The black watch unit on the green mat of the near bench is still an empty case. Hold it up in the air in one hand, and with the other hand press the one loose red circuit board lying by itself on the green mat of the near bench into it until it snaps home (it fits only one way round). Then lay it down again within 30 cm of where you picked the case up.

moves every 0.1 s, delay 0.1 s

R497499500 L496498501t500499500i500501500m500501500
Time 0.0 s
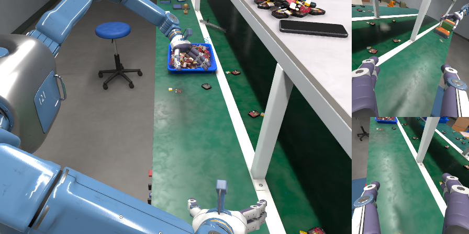C538 R525624335527558577596483478126t500425646i512574647m488574647e434550299 L514624492542545422420477444126t500575645i512426647m488426647e418554522

L497501507502498504500t500488500i500512500m500512500
L498505509504496510500
L499511512506493516500t500489500i500511500m500511500
R497499498 L500514517508490521500t500493499i500511499m500511499
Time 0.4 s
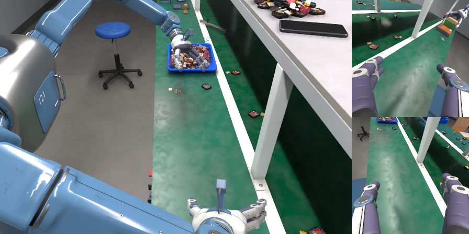C538 R525624334527559576596484478126t500425646i512574647m488574647e434550299 L515626495540552425425472440110t500564646i512437647m488437647e419553521

L502516521511487524500t500494500i500511500m500511500
L502516523512485524500t500494500i500511500m500511500
L503516525514482524500t500494500i500512500m500512500
L504515526515480522500t500493500i500512500m500512500
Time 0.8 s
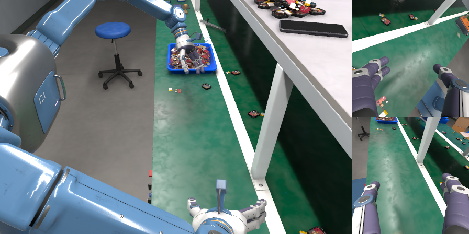C538 R525624334527559576596484478126t500425646i512574647m488574647e434550299 L516634504532574441449460423091t500557646i512449647m488449647e424552517

L506514528516478520500t500492500i500505500m500505500
L507513528516477517500t500491500i500505500m500505500
L508512528516476514500t500491500
L510510528517475511500t500499500i500501500m500501500
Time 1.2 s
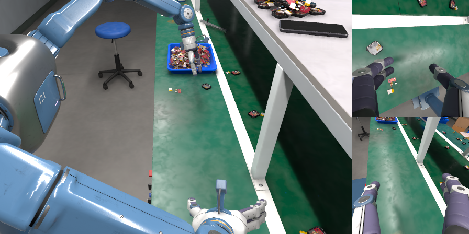C538 R525624334527559576596484478126t500425646i512574647m488574647e434550299 L521641517523593471491473404071t500546646i512458647m488458647e433553508

L512509527518474508500t500491499i500510499m500510499
L514508526519472505500t500497500i500501500m500501500
L514506521517475502500t500487499i500510499m500510499
L513504518515478499500t500499500i500497500m500497500
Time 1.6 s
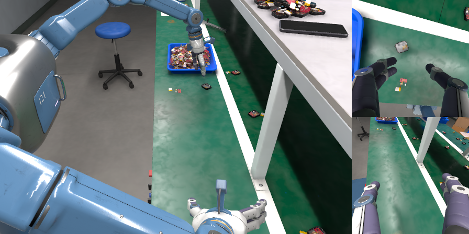C538 R525624334527559576596484478126t500425646i512574647m488574647e434550299 L528645529519598503528497404060t500540645i512463646m488463646e441557501

L509502512511484498500t500501500
L505500509508488498500
L501499505505493498500
hold
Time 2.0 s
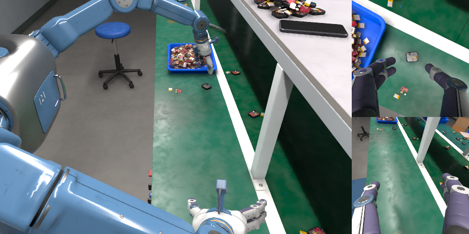C538 R525624334527559576596484478126t500425646i512574647m488574647e434550299 L532646533520596518545507411062t500540645i512461646m488461646e445559498

hold
L495499501500499500500
hold
L495500500
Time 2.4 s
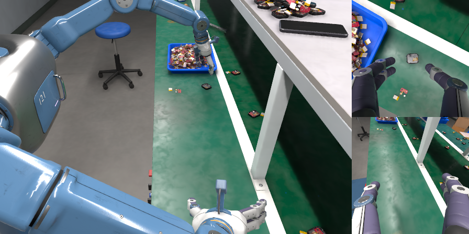C538 R525624334527559576596484478126t500425646i512574647m488574647e434550299 L532646533520596518546507411063t500541645i512461646m488461646e445560497

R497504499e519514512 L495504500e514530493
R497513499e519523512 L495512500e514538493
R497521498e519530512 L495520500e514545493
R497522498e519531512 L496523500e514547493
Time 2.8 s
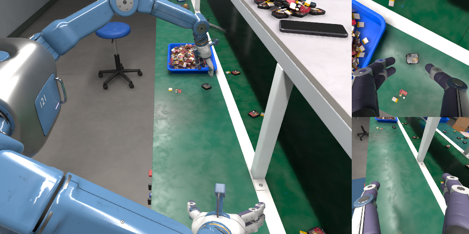C538 R525628334527559576596484478126t500425646i512574647m488574647e434552299 L532650533520596518546507411063t500541645i512461646m488461646e445562497

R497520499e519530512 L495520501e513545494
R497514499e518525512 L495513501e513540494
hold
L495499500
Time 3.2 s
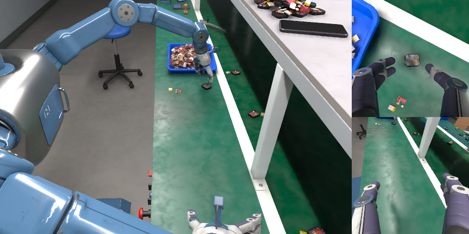C538 R525636334527558576596484478126t500425646i512574647m488574647e434561299 L532657533520596518546507411063t500541645i512461646m488461646e445571497

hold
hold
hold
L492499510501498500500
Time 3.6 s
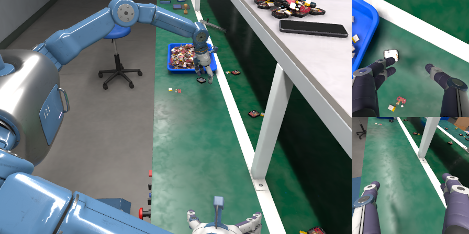C538 R525636334527559576596484478126t500425646i512574647m488574647e434561299 L532657533520596518546507411063t500541645i512461646m488461646e445571497

L489499520501496500500
L486500527501495499500
L485500529501495499500
L486499525501495499500
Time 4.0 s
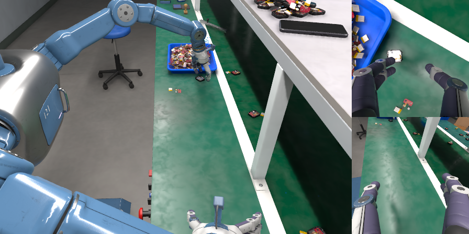C538 R525636334527559576596484478126t500425646i512574647m488574647e434561299 L529658543519596520550507414063t500541645i512461646m488461646e443573502

L489499518501496499500
L492498509
L494498503
hold
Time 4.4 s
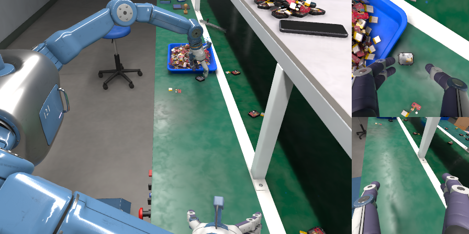C538 R525636334527559576596484478126t500425646i512574647m488574647e434561299 L527658547520596521553507416063t500541645i512461646m488461646e442574504

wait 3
L494498499
hold
L494498500
hold
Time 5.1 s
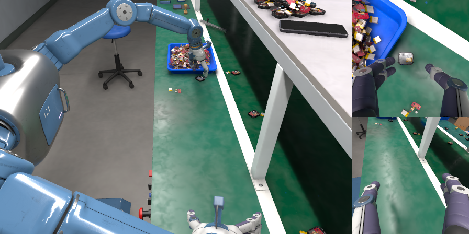C538 R525636334527559576596484478126t500425646i512574647m488574647e434561299 L527657547520596521553508416063t500541645i512461646m488461646e441573504

hold
L495503506501498500500
L496507511
L496512512501498499500
L497515510501498499500
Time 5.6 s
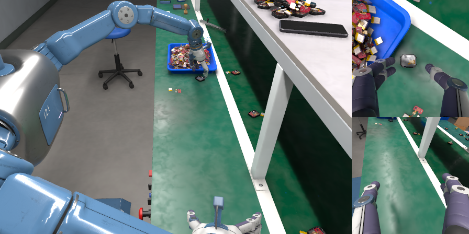C538 R525636334527559576596484478126t500425646i512574647m488574647e434561299 L528660550519596522554508416063t500541645i512461646m488461646e442576505

L496513507
L495508503
L494507502i500494501
L494506502i500493502
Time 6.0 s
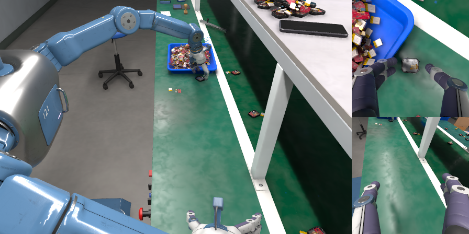C538 R524636334528558576596484478126t500425646i512574647m488574647e434561299 L528663552520595523555509417060t500541645i512466645m488461646e444581505

Li500491502
Li500490503
Li500489503
L493507502i500488502
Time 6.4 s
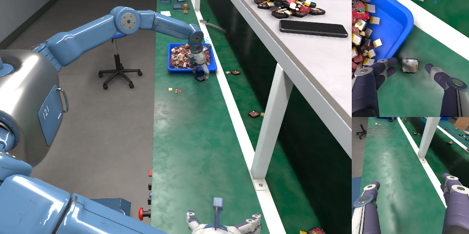C538 R524636334528558576596484478126t500425646i512574647m488574647e434561299 L529663552520595524556509417060t500541645i512465646m488461646e444581505

L493509502i500487502
R498499502 L494501502500500500500i500486502
L494496502499500500500i500485501
Li500485501
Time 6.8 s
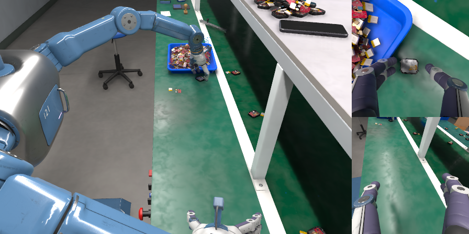C538 R525636334527558576596484478126t500425646i512574647m488574647e434561299 L529664552520595524555509417062t500541645i512463647m488461646e444581504

R497498499 L492498502i500485500
L492498502500499500500
Li500485499
hold
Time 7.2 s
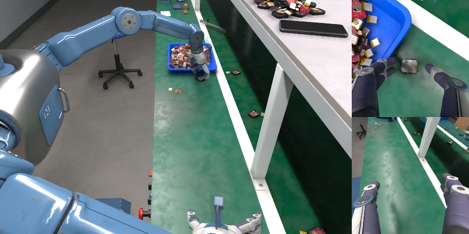C538 R525636334527558576596484478126t500425646i512574647m488574647e434561299 L529664552520595523555508417062t500541645i512462648m488461646e444581505

Lt500495500i500501500m500505500
L492498502i500504499
Lt500495500i500505499
Lt500495500i500505499m500505500
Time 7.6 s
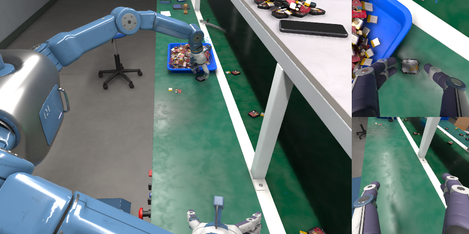C538 R525636334527559576596484478126t500425646i512574647m488574647e434561299 L529664553520595523556508417055t500536645i512464647m488465646e444581505

Lt500495500i500505500m500505500
Lt500495500i500505500
Lt500495500i500505500m500505500
Lt500495500i500505500m500505500
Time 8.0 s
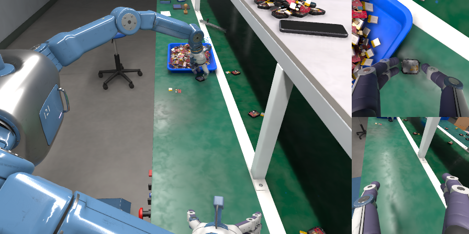C538 R525636334527559576596484478126t500425646i512574647m488574647e434561299 L529664553520595523556508417045t500532646i512469646m488469646e444581505

Lt500495500i500505500
Lt500495500i500505500m500504500
Lt500495500i500505500m500504500
Lt500495500i500505500m500504500
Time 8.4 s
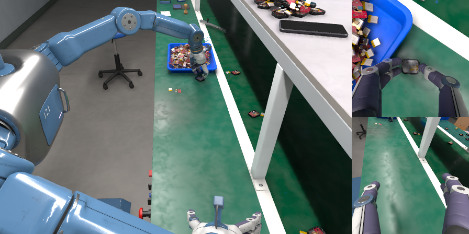C538 R525636334527559576596484478126t500425646i512574647m488574647e434561299 L529664553520595523556508417033t500525646i512476646m488474646e444581505

Lt500495500i500505500m500504500
Lt500495500i500505500m500504500
Lt500495500i500505500m500504500
Lt500495500i500505500m500504500
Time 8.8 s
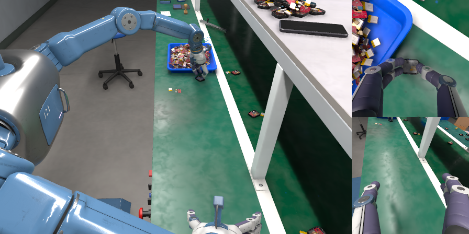C538 R525636334527559576596484478126t500425646i512574647m488574647e434561299 L529664553520595523556508417022t500519646i512481646m488479646e444581505

Lt500495500i500505500m500504500
Lt500495500i500505500m500504500
Lt500495500i500505500m500504500
Lt500495500i500505500m500504500
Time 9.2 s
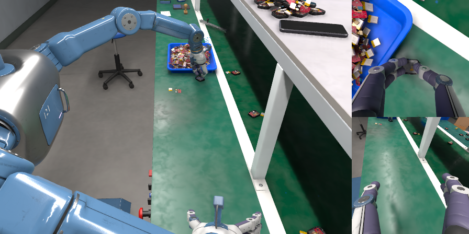C538 R525636334527559576596484478126t500425646i512574647m488574647e434561299 L529664553520595523556508417011t500513646i512487647m488483646e444581505

Lt500495500i500505500m500504500
Lt500495500i500505500m500504500
Lt500495500i500505500m500499500
L493499500i500505500
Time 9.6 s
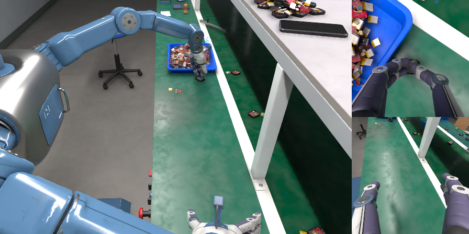C538 R525636334527559576596484478126t500425646i512574647m488574647e434561299 L529664553520595523556508417000t500507646i512492647m488487646e444581505

Lt500497499i500502499m500502500
Lt500496498i500503499m500505499
Lm500506499
Li500502499
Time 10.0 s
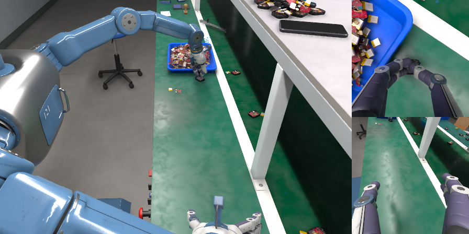C538 R525636334527559576596484478126t500425646i512574647m488574647e434561299 L529664553520595523556508417000t500504645i512495646m488490646e444581505

hold
Lt500499499i500501499m500500501
L493498499502499498500t500510501i500490501m500490501
L493498498503498497500t500527502i500475501m500477501
L493497498505497496500t500535501i500468500m500471500
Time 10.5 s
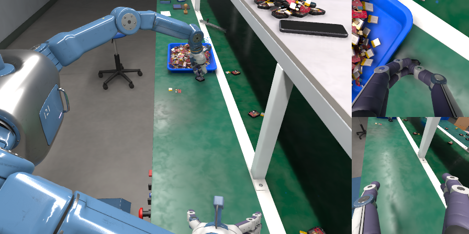C538 R525636334527559576596484478126t500425646i512574647m488574647e434561299 L529664553521595524556508417000t500505644i512493646m488490646e444580505

L493497497506496495500i500474500m500477500
L493497497507496494500
L493497497507496493500
L494497497507496493500
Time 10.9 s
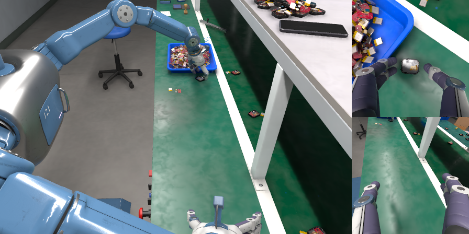C538 R525636334527559576596484478126t500425646i512574647m488574647e434561300 L528664552527590533560511421060t500539646i512462647m488462647e440572505

L494497496507496494500
L494498496507496494500
L493498497507496494500
L493498497506496495500
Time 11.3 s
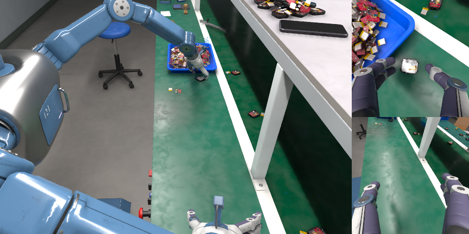C538 R525636334527559576596484478126t500425646i512574647m488574647e434561300 L528663551533585542565512425062t500540645i512461647m488461646e439569505

L494498498505497496500
L495498498504498497500
L495498499503499498500
L494499499
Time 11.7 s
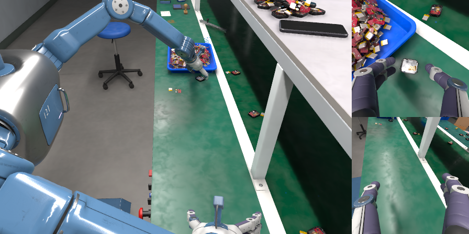C538 R525636334527559576596484478126t500425646i512574647m488574647e434561300 L528663550536580549568513428062t500540645i512461647m488461646e439568504

hold
hold
hold
L496500501
L496502502
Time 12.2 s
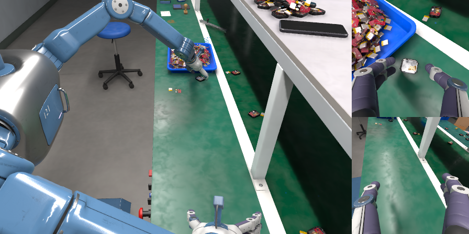C538 R525636334527559576596484478126t500425646i512574647m488574647e434561299 L528662550537579550568513428062t500540645i512461647m488461646e439568504

L496504502
L496504503
L497504503500499500500
L497504503
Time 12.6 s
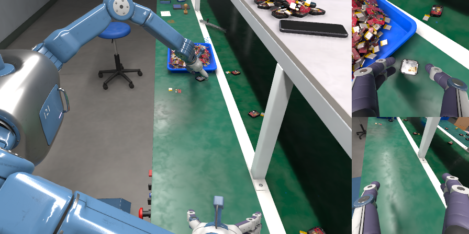C538 R525636334527559576596484478126t500425646i512574647m488574647e434561299 L528664551536579550569513428062t500540645i512461647m488461646e440569504

L497504502
L495503501
L494503500
L494504500
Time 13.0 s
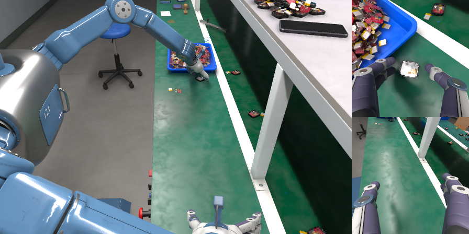C538 R525636334527559576596484478126t500425646i512574647m488574647e434561299 L529666552536579550569513429062t500540645i512461647m488461646e441571504

L495504500
R497499500 L494499500
hold
Lt500501500
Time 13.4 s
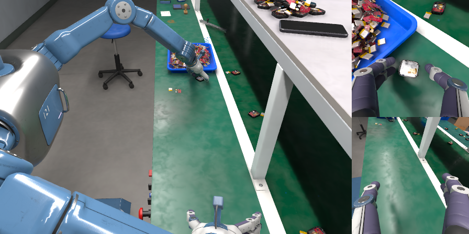C538 R525636335527558576596484478126t500425646i512574647m488574647e434561300 L529667552536579549569513429062t500540645i512461647m488461646e441571504

hold
L495499500
hold
Lt500497500i500504500m500504500
Lt500495500i500505500m500505500
Li500505500m500505500
